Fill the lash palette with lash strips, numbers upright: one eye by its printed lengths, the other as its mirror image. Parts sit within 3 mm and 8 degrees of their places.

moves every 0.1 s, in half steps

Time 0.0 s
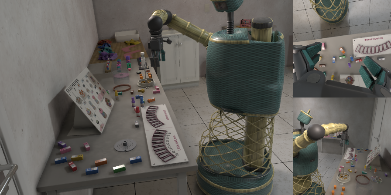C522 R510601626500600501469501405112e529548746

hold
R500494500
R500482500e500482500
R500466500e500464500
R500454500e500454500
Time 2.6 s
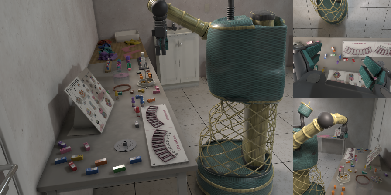C522 R518581606500600501484501401112e518528728

B500500553
B500500557
B500500562
B500500566
R500500497 B500500570
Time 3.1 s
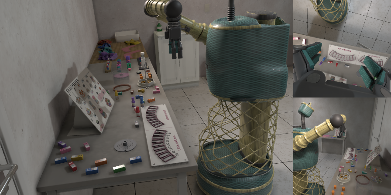C522 R535581581500600501507501400112e507528699

B500500573
B500500576
B500500578
B500500581
B500500582
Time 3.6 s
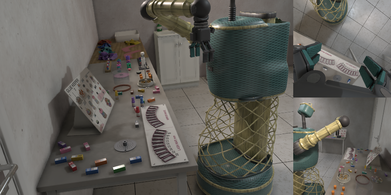C522 R564581554500600501535501406112e504528659

B500500584
B500500583
B500500584
B500500585
R502500500 B500500584
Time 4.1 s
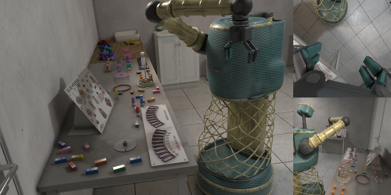C522 R604581537499600501563501422112e513528617

B500500584
B500500581
B500500579
B500500578
B500500575
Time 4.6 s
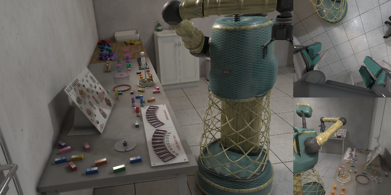C522 R646581533499600500584501446112e535528581

B500500572
B500500568
B500500566
B500500561
B500500557
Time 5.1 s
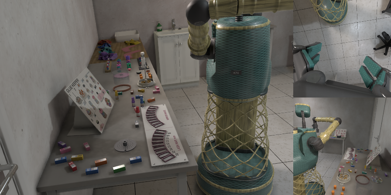C522 R680581539499600500595501469112e560528557

R497500500 B500500553
B500500548
B500500543
B500500538
B500500531
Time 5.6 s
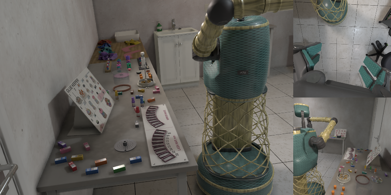C522 R702581548499600500599501486112e581528545

B500500526
R497498500 B500500520
B500500515
B500500509
B501500503
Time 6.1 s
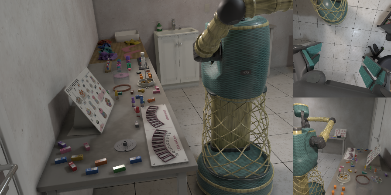C522 R710581553499600500600501493112e589528542

B507500500
R499500498 B516500499
B526500500
B536500500
B545500500
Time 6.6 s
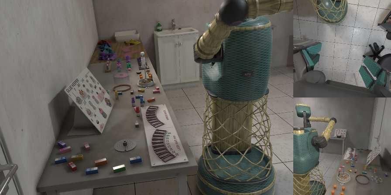C522 R709581542499600500600501493112e588528531

B553500500
B558500500
B563500500
B566500500
B567500501
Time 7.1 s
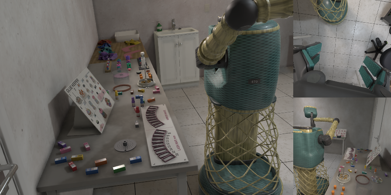C522 R707581510499600500600501493112e586528498

B566500501
B565500501
B561500500
B556500500
B549500500
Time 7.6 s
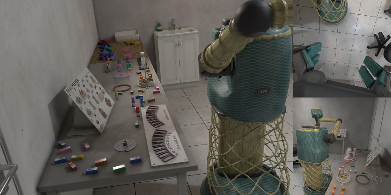C522 R705581475499600500600501494112e584528464

B541500500
B532500500
B522500501
B512500501
B504500498
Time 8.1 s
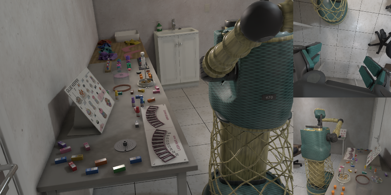C522 R704581460499600500600501494112e583528448

B500500492
B499500485
B499500477
R499500499 B500500469
B500500461
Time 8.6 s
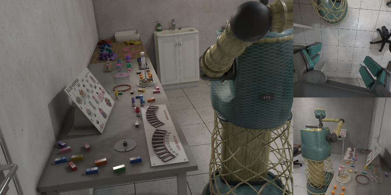C522 R696581456499600500599501487112e575528452

R497500500 B500500455
B500500449
B500500442
B499500436
B500500432
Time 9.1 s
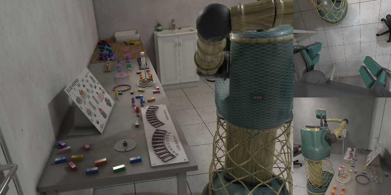C522 R670581445499600500594501467112e551528466

B500500428
R498500499 B500500425
B500500421
B500500419
B500500417
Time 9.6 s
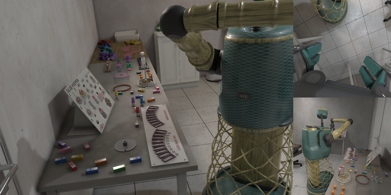C522 R631581440499600500581501441112e523528494

B500500418
B500500419
B500500419
B500500422
B500500425
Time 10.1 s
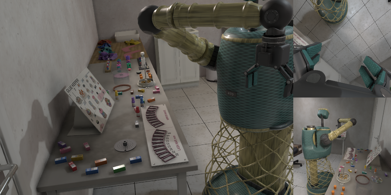C522 R590581446499600501559501419112e504528532

B500500428
B500500431
B500500436
B500500442
B500500449
